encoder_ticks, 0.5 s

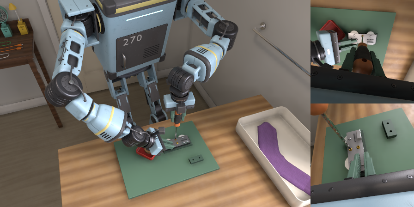R joints 97 33 -128 86 -1 15 -110, 490 -88 47, 15 75 -65, 98 -20 0, 10. L joints 99 3 -92 77 -95 86 -127, 473 -49 188, -1 1 -100, 36 93 0, 31. Torso joints 481. Base. Camera 993 -451 942, -61 35 -72, 51 86 -1
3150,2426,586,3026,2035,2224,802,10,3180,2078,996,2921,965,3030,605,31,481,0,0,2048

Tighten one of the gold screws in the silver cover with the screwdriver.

3148,2426,587,3025,2035,2225,801,0,3165,2085,1015,2931,944,3044,1352,0,481,0,0,2048
